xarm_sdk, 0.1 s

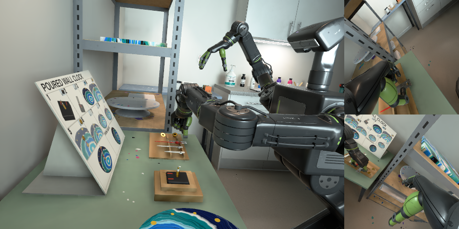R 279 -412 1150, 0 0 -100, 100 0 0, 96, tips 15 -12 123, 21 106 124, 4 106 125, -13 107 122, -28 104 102. L 423 -161 873, 0 0 -100, -6 100 0, 18, tips 16 -24 106, 17 -71 107, 6 -44 75, -10 -40 66, -22 -39 60. Base. Camera 542 734 1181, -7 -97 -24, -99 5 9
right.set_servo_cartesian([278.6, -411.8, 1149.9, -180.0, -0.1, 90.0])
right.set_gripper_position(850)
right.move_thumb(15.0, -12.0, 123.1)
right.move_index(21.1, 105.6, 124.2)
right.move_middle(4.0, 106.3, 125.3)
right.move_ring(-12.5, 106.7, 121.6)
right.move_little(-28.1, 104.3, 102.2)
left.set_servo_cartesian([422.7, -161.3, 872.6, -179.9, -0.2, -176.4])
left.set_gripper_position(164)
left.move_thumb(16.5, -23.6, 106.0)
left.move_index(17.0, -70.6, 107.4)
left.move_middle(6.1, -43.6, 74.6)
left.move_ring(-9.9, -40.1, 66.5)
left.move_little(-21.6, -39.1, 60.0)
base.move(0.0, 0.0, 0.0)

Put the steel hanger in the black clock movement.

right.set_servo_cartesian([278.6, -411.9, 1149.9, -180.0, 0.0, 90.0])
left.set_servo_cartesian([422.3, -161.9, 868.6, -179.9, -0.2, -176.4])
left.set_gripper_position(166)
left.move_thumb(16.5, -23.4, 106.1)
left.move_index(17.0, -70.9, 107.4)
left.move_middle(6.1, -43.4, 75.0)
left.move_ring(-9.9, -40.1, 66.6)
left.move_little(-21.4, -39.1, 60.1)
base.move(0.0, 0.1, 0.0)
